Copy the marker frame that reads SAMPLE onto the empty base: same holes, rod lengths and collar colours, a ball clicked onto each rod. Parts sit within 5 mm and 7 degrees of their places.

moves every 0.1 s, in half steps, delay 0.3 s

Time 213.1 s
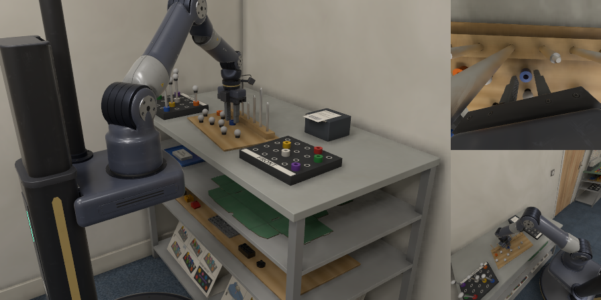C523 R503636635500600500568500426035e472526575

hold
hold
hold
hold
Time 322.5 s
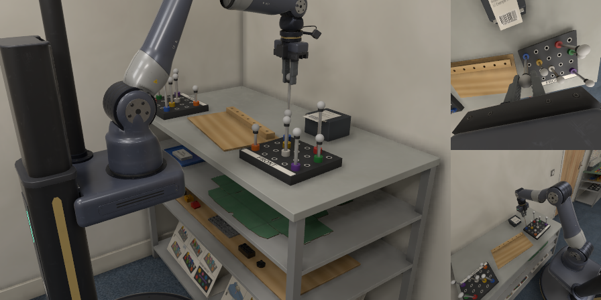C523 R549584580500600501554501416023e480504536

R497514496501500498500
R496526495504500497500
R496524495
R497516496501500498500
R499514497
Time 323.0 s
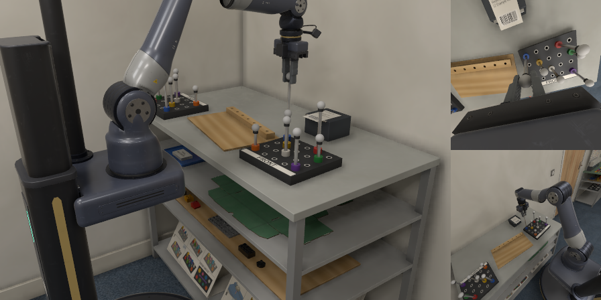C523 R549585580501600501554500416023e480503536

R498514499
R500512500
R501510498
R503506499
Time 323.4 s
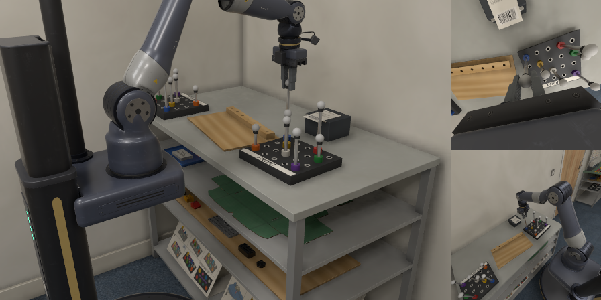C523 R548590580502600502554501416023e480503536

R503504499
hold
hold
hold
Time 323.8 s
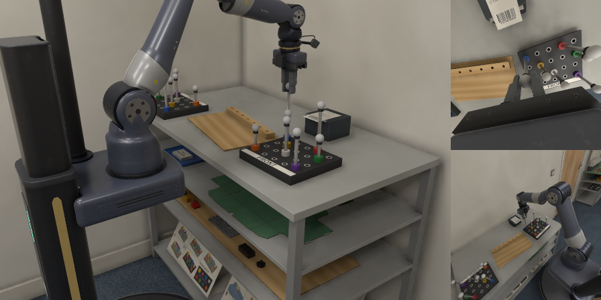C523 R549592580502600502554501416023e481504536

R500502500
R500506500
R500510500
R498514499
R498518499
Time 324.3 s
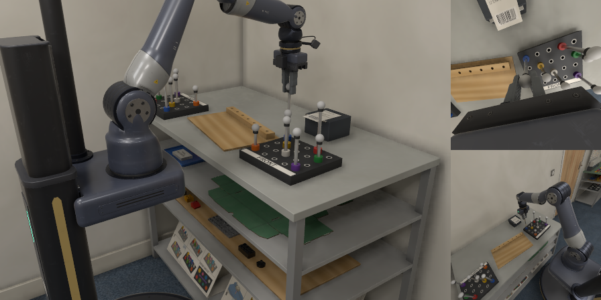C523 R549593580502600502554501416023e481505537

R498520499
R499520497
R499516497
R499508497
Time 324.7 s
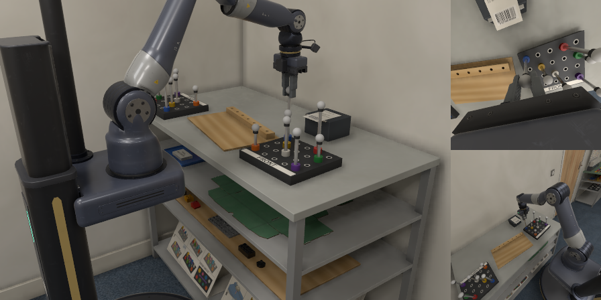C523 R549596580502600502554501416023e482505537

R498502499
hold
hold
R499498497500500500512
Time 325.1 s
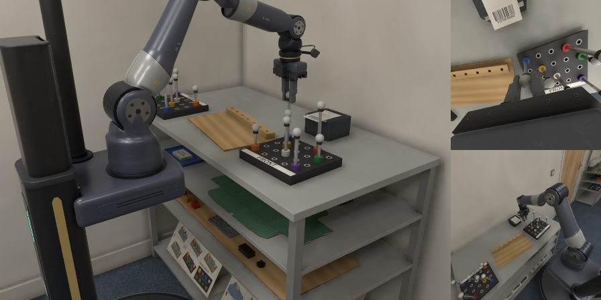C523 R549600580502600502554501416023e483506538

hold
hold
hold
hold
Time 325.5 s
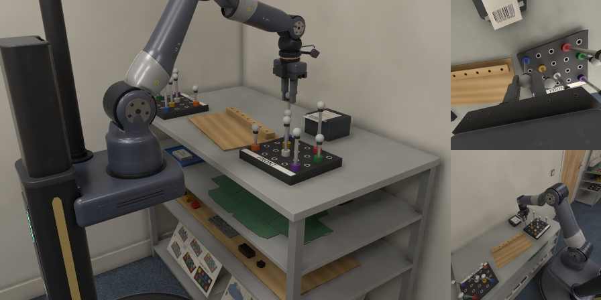C523 R549600580502600502554501416030e483506538

hold
R498480499
R498458499
R494440495
R483434489500500500514
R460440473
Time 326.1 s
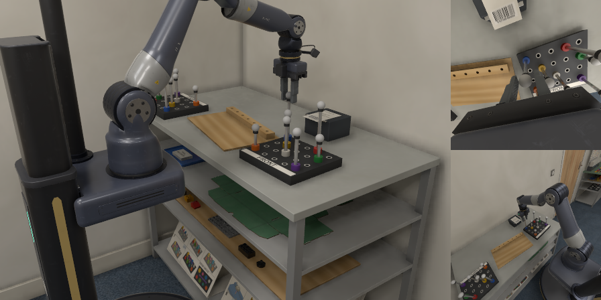C523 R549598580502600502554501416035e483506538

R436448458500500500527
R423460449
R418470449500500500523
R418476449
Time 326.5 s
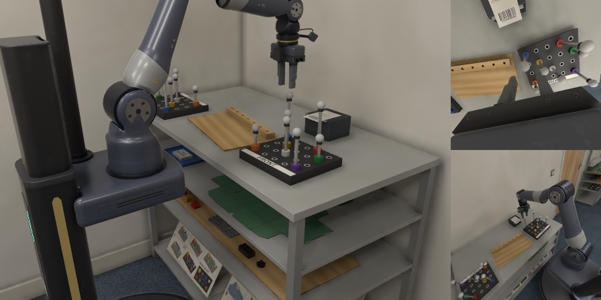C523 R545586578502600502554501416045e476501534

R417478446499500502520
R417480446
R421482448499500502519
R437486461
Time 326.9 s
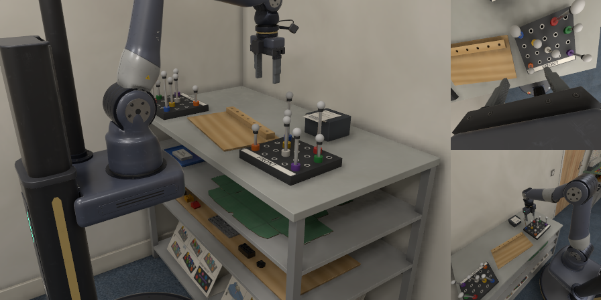C523 R528578567503600502554501416077e459492523

R456490471
R477496484
hold
hold
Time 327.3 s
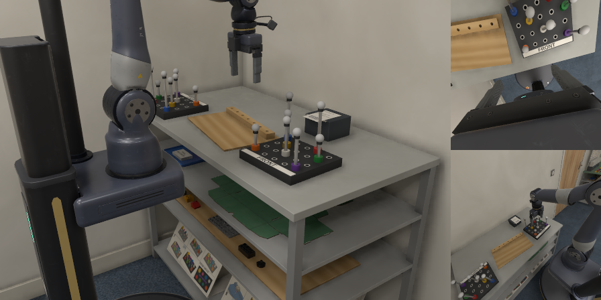C523 R512575557502600502554501416105e443489513

hold
hold
hold
hold
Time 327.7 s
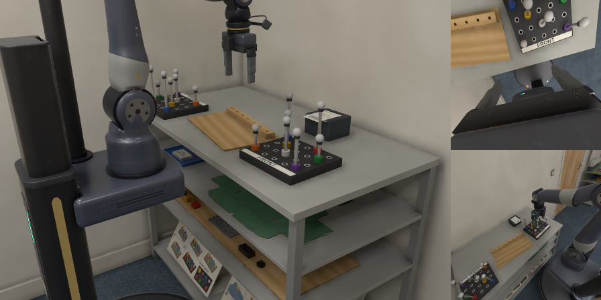C523 R509574555502600502554501416105e440489511

hold
hold
hold
hold
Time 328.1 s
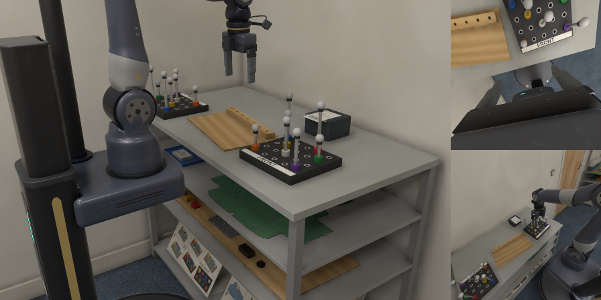C523 R509574555502600502554501416105e440489511

hold
hold
hold
hold
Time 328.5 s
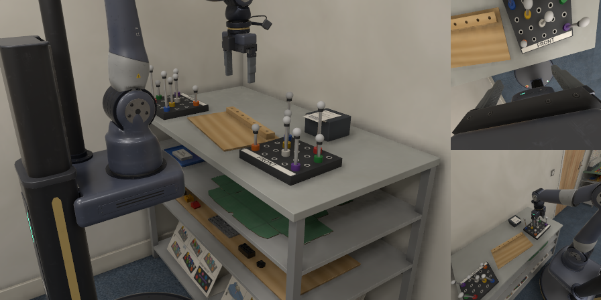C523 R509574555502600502554501416105e440489511

done
